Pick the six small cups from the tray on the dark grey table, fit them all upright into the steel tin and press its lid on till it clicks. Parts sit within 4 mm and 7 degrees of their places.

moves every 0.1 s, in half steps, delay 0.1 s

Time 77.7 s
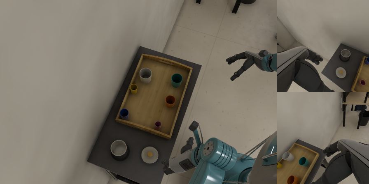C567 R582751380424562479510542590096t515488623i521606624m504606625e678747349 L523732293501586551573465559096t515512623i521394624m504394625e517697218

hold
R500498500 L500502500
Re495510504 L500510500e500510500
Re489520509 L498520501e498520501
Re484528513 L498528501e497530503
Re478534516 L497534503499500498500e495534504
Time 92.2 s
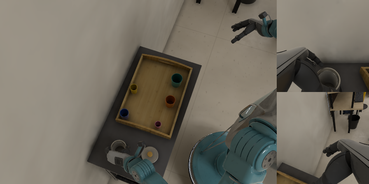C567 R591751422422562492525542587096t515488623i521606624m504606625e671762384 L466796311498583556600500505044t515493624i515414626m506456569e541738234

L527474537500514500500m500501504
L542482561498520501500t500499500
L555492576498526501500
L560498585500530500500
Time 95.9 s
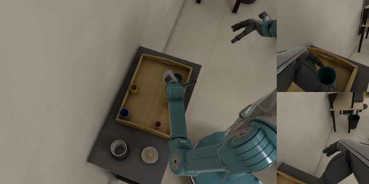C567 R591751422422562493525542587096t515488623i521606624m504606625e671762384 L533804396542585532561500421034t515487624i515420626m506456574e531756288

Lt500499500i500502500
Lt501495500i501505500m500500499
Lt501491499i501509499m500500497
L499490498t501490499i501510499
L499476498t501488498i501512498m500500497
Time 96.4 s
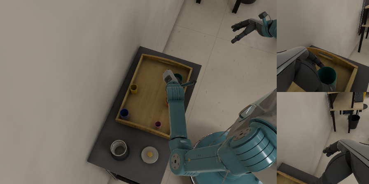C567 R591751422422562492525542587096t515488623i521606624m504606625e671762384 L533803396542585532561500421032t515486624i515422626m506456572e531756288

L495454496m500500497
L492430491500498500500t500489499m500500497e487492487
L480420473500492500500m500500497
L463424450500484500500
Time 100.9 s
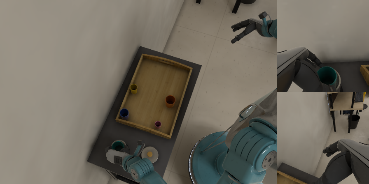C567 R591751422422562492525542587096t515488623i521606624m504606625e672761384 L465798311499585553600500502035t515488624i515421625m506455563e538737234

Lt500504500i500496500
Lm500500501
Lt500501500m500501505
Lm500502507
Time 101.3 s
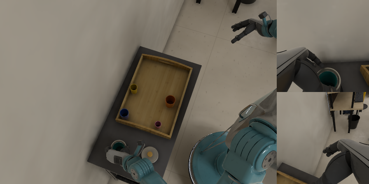C567 R591751422422562492525542587096t515488623i521606624m504606625e672761384 L465798311499585553600500502039t515491624i515418625m506456564e538737234

L501490502i500499500m500502508
L504476502t500499500m500500506
L515472516500506500500m500499505
L533474536500514500500
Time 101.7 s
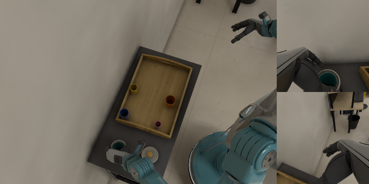C567 R591751422422562493525542587096t515488623i521606624m504606625e672761384 L467794312500585553600500501038t515490624i515417625m506457572e538735233

L551484553500522500500
L564494565500528500500
L570502571500532500500
L572502573500532500500
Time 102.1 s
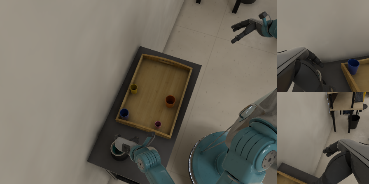C567 R591751422422562493525542587096t515488623i521606624m504606625e672761384 L480792325509585551598500482038t515490624i515417625m506456574e536735234

L573502574500532500500
L573502574499532498500
L573502574499532498500
L573500574500532500500
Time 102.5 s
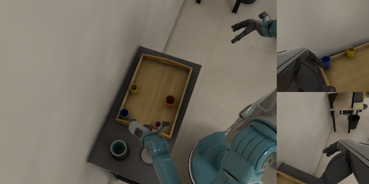C567 R591751422422562493525542587096t515488623i521606624m504606625e671761384 L496793340521586547592500460038t515490624i515417625m506456574e532737240

L572500573502532499500
L570502571500530500500
L564502565500528500500e491528544
L556500556500524500500
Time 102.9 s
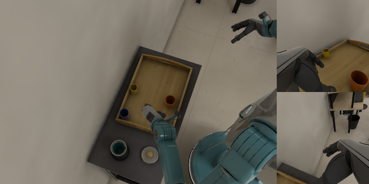C567 R591751422422562493525542587096t515488623i521606624m504606625e671761384 L511793355530586541581500441038t515490624i515417625m506456574e529742249

L539500541500518500500
L524500525499510498500
L513500513501506497500
L506500506
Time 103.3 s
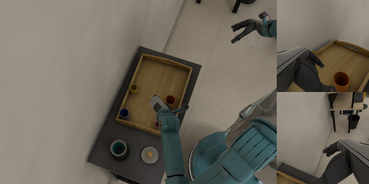C567 R591751422422562493525542587096t515488623i521606624m504606625e671762384 L517793361534586538575500434038t515490624i515417625m506456574e528745254

hold
L501500502
hold
hold
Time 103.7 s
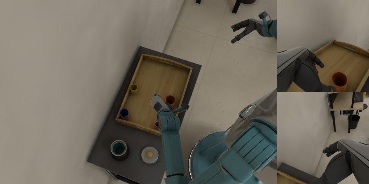C567 R591751422422562493525542587096t515488623i521606624m504606625e671762384 L518793361535586538575500433038t515490624i515417625m506456574e528745254

L505508504
L509518511
L515528519
L517534522
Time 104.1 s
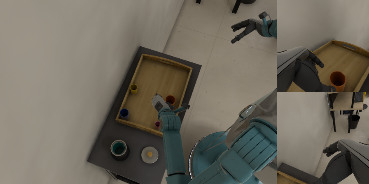C567 R591751422422562493525542587096t515488623i521606624m504606625e671762384 L519796363535586538575500433038t515490624i515417625m506456574e530748256

L520536523
L519534518t500498500i500503500
L515526516t500495500i500505500
L510518512
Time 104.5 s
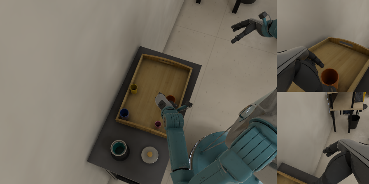C567 R591751422422562493525542587096t515488623i521606624m504606625e671762384 L523803367535585538575499433036t515488624i515419625m506456574e534752261

L504510507t500496500i500505500
Lt500496500i500505500
Li500505500
Lt500496500i500505500
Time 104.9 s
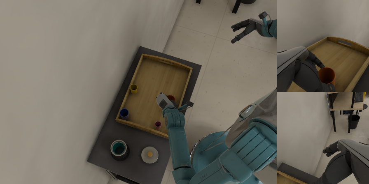C567 R591751422422562493525542587096t515488623i521606624m504606625e671762384 L524804368535586539575500433028t515484625i515425626m506456574e534753261

Lt500499500i500502500
Lt501495499i501505499m500500499
Lt501491498i501509498m500500497
L500492500t501490498i501510498
L500476500t501489498i501511498m500500497
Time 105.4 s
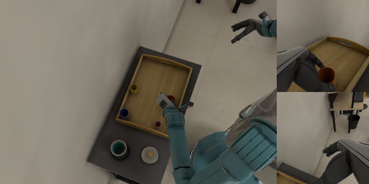C567 R591751422422562492525542587096t515488623i521606624m504606625e671762384 L524804368535586538575500434027t515483624i515426625m506456572e534753261

L495454496m500500497
L492432491500498500500m500500497
L479422478500492500500t500490499m500500497
L461422459500484500500e484470460
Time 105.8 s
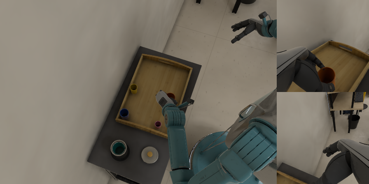C567 R591751422422562492525542587096t515488623i521606624m504606625e671762384 L522791366534586539576500436026t515483624i515426625m506456568e531749258

L442440440500478500500m500500497e489464447
L431466428500474500500
L425486422500472500500
L423496419500472500500t501489499m500500497
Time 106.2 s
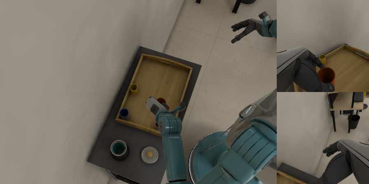C567 R591751422422562492525542587096t515488623i521606624m504606625e671762384 L507783352526586545587500450027t515483624i515426625m506456566e529741246

L421500420500472500500
L421502420498470501500e519474456
L423502419498470501500m500499499
L423504419498470501500
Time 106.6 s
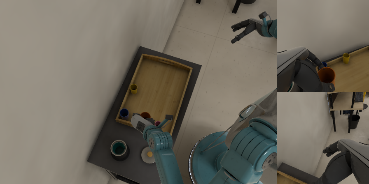C567 R591751422422562492525542587096t515488623i521606624m504606625e671762384 L491783335516586549595499470027t515483624i515426625m506456563e532734236

L421502420500470500500
L423502419500470500500
L429502425498472501500
L437502434498476501500
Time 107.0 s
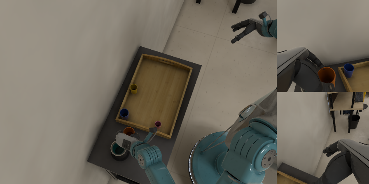C567 R591751422422562492525542587096t515488623i521606624m504606625e671762384 L474783319506586551600499490027t515483624i515426625m506455563e535730231

L451502451500480500500
L467502469500486500500
L482502483
L492500491498496501500
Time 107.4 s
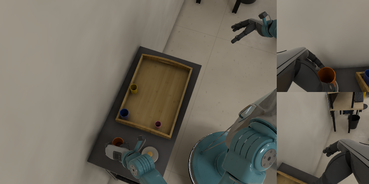C567 R591751422422562492525542587096t515488623i521606624m504606625e671762384 L466783311501586552600499500027t515483624i515426625m506455563e536729230

hold
hold
hold
hold
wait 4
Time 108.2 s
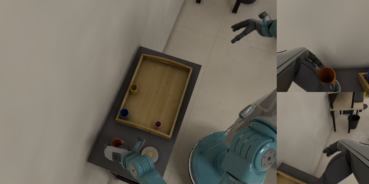C567 R591751422422562492525542587096t515488623i521606624m504606625e671762384 L466783311500586551600500501027t515483624i515426625m506455563e536730230

L498510501
L498524501
L498534501
L500540500
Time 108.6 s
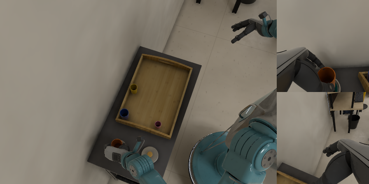C567 R591751422422562493525542587096t515488623i521606624m504606625e671762384 L465787311500586551600499501027t515483624i515426625m506455563e536732231

L500540500
L502540499
L500532500
L500526500
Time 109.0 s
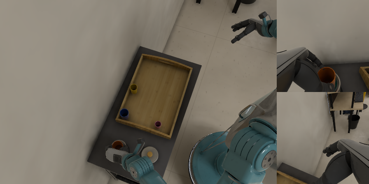C567 R591751422422562493525542587096t515488623i521606624m504606625e671762384 L466796311500586551600500501027t515483624i515426625m506455563e537735234

hold
hold
L500500500
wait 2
L502502499t501495499i500505499
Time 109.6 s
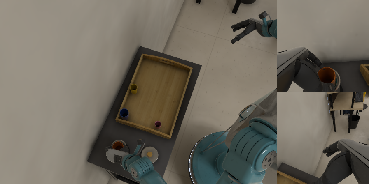C567 R591751422422562492525542587096t515488623i521606624m504606625e671762384 L465797311500586551600500501027t515483624i515426625m506455563e537736234

L501502497t499500500i500501500
Lt500501500i500499500
Lt500501500i500498500
Lt500502500i500498500
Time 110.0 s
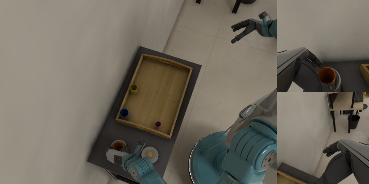C567 R591751422422562493525542587096t515488623i521606624m504606625e671762384 L466797311500586551600500501030t515484624i515424625m506455563e538736234

Lt500503500i500497500
Lt500503500i500497500
Lm500501503
Li500498500m500501507
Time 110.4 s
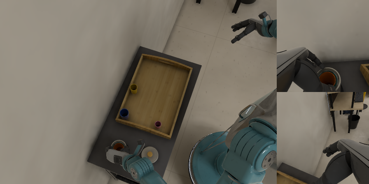C567 R591751422422562492525542587096t515488623i521606624m504606625e671762384 L466797311500586551600500501034t514487624i515421625m506455563e538736234

L501492502t501500500m500502507
L501478504500502500500m500501507
L501472523501506502500m500500505
L502478551503512501500m500499504
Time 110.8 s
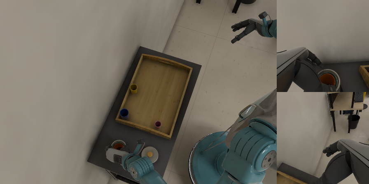C567 R591751422422562493525542587096t515488623i521606624m504606625e671762384 L466794313500586551600500500034t515487624i515420625m506457572e536735234

L503490582502518499500
L504500600502522499500
L504506600502524499500
L503506589503522501500
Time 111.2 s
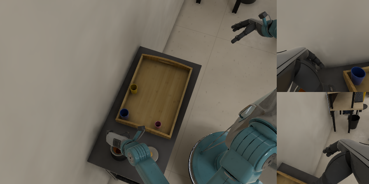C567 R591751422422562493525542587096t515488623i521606624m504606625e671762384 L467793332508585552599499485034t515487624i515420625m506456574e527737243

L502504568501516502500
L504502546500510500500
L502502525502506499500
L502502513502504499500
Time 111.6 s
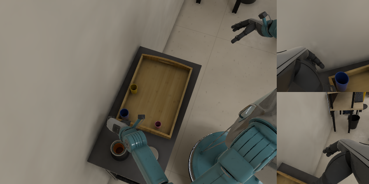C567 R591751422422562493525542587096t515488623i521606624m504606625e671762384 L468794342513585552597500476034t515487624i515420625m506456574e522739250

hold
hold
hold
L500508507
L503516515
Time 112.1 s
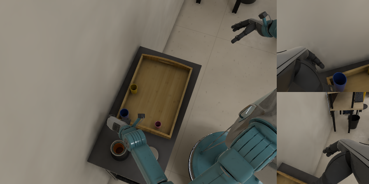C567 R591751422422562493525542587096t515488623i521606624m504606625e671762384 L468795343513585552597500475034t515487624i515420625m506456574e522739251

L506526524
L509532528
L508534531
L507532529t500497500i500503500
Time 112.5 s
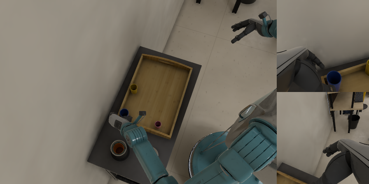C567 R591751422422562493525542587096t515488623i521606624m504606625e671762384 L469801349514584552597500475034t515487624i515420625m506456574e524744257

L505526523t500495500i500505500
L503518515t500495500
L503510508t500495500i500505500
Lt500496500i500505500
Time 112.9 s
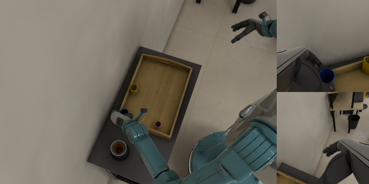C567 R591751422422562493525542587096t515488623i521606624m504606625e671762384 L470805353514585552597500475027t515482624i515425625m506456574e525747262

Lt500496500
Lt500496500i500504500
Lt500497500i500503500
Lt500494499i501507499m500500498
Lt500490498i501510498m500500497
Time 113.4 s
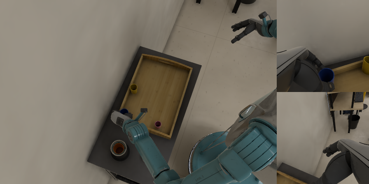C567 R591751422422562493525542587096t515488623i521606624m504606625e671762384 L470805353513585552597500475024t515480625i515427626m506456574e525747262

L500492500m500500497
L500478500t501489498i501512498m500500497e502498496
L499458496m500500497
L501440490500498500500m500500497
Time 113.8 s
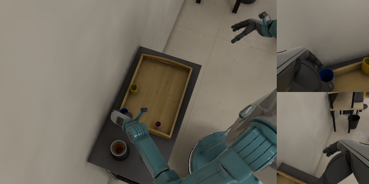C567 R591751422422562492525542587096t515488623i521606624m504606625e671761384 L470802353513585552597500475022t515479624i515429625m506456570e525746260

L497428473500494500500m500500497
L494424451500490500500
L494438425500488500500t501489498m500500497
L493462409500484500500
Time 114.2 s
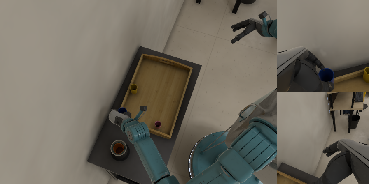C567 R591751422422562492525542587096t515488623i521606624m504606625e672761384 L469787345510585552598500481022t515479624i515429626m506456567e524739249

L491482398499482498500e533470430
L491496396500480500500m500499498e545478437
L491502403500482500500e546480446
L492504415500484500500e539482458
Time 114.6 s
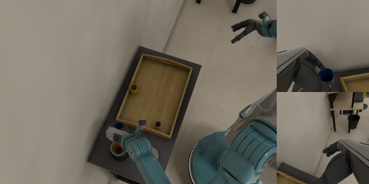C567 R591751422422562492525542587096t515488623i521606624m504606625e672761384 L467784324503584553600500494022t515479624i515429626m506456564e532733235

L493502435500488500500
L497502459500492500500
L499502477500494500500
L500502488
